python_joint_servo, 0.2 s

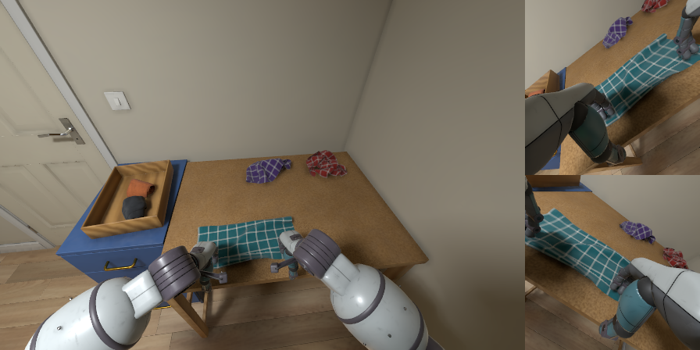R joints 17 31 -29 133 9 -90 39, 468 -129 839, -10 -1 -100, 99 6 -10, 73, tips 21 11 153, 30 104 155, 6 105 154. L joints 29 45 -46 135 14 -87 57, 457 135 839, -10 1 -100, -99 5 10, 73, tips 22 -11 153, 30 -104 154, 6 -104 154. Torso joints 525. Base. Head -6 41. Camera 166 -8 1507, 75 -8 -66, -10 -99 0
right.servo_j([0.300, 0.542, -0.513, 2.326, 0.160, -1.575, 0.672])
right.gripper.move(0.073)
right.move_thumb(0.021, 0.011, 0.153)
right.move_index(0.030, 0.104, 0.155)
right.move_middle(0.006, 0.105, 0.154)
left.servo_j([0.505, 0.793, -0.806, 2.348, 0.250, -1.513, 0.995])
left.gripper.move(0.073)
left.move_thumb(0.022, -0.011, 0.153)
left.move_index(0.030, -0.104, 0.154)
left.move_middle(0.006, -0.104, 0.154)
torso.move(0.525)
base.move(0.000, 0.000, 0.000)
head.move(-0.101, 0.720)

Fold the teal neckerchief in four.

right.servo_j([0.314, 0.540, -0.511, 2.342, 0.156, -1.592, 0.671])
right.gripper.move(0.071)
right.move_thumb(0.021, 0.011, 0.152)
right.move_index(0.029, 0.103, 0.155)
right.move_middle(0.006, 0.104, 0.154)
left.servo_j([0.511, 0.795, -0.798, 2.367, 0.241, -1.520, 0.996])
left.gripper.move(0.070)
left.move_thumb(0.022, -0.012, 0.153)
left.move_index(0.030, -0.103, 0.154)
left.move_middle(0.006, -0.103, 0.154)
